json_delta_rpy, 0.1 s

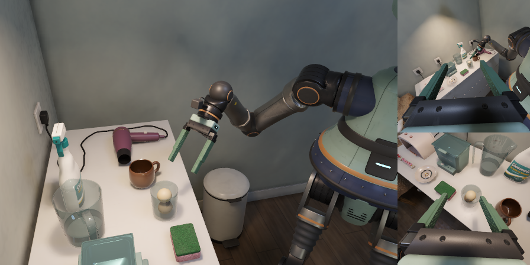R 362 -475 171, 73 -9 -68, -21 -97 -9, 80. L 326 69 427, 15 -98 -14, -98 -12 -16, 80. Camera 963 -95 729, -74 -41 -54, -50 86 3

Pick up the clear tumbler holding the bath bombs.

{"right": {"position": {"x": 0.0, "y": -5.6, "z": -15.9}, "rotation": {"roll": -0.9, "pitch": 1.5, "yaw": -1.6}}}
